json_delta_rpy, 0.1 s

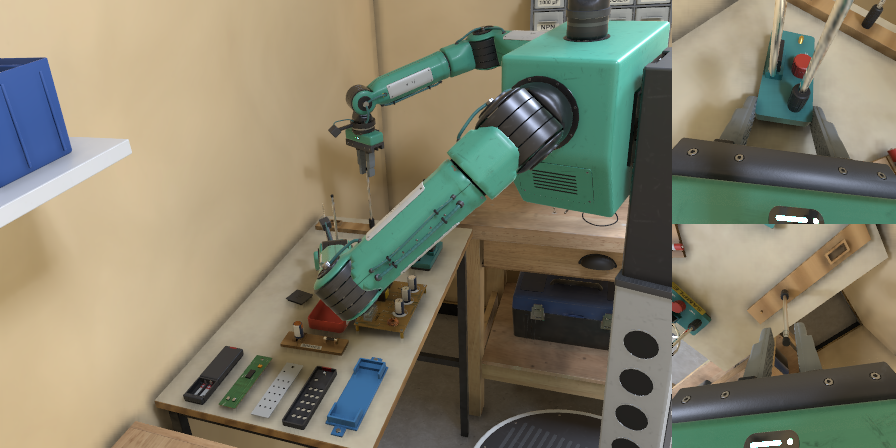R 686 -124 199, 1 0 -100, 97 -22 1, 24. L 653 92 21, 55 -61 -57, -74 -67 0, 58. Base. Camera -338 1208 887, 59 -67 -45, -78 -61 -11

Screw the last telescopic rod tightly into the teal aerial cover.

{"right": {"position": {"x": -0.1, "y": 0.2, "z": -4.4}}, "left": {"grip": 0.47}}
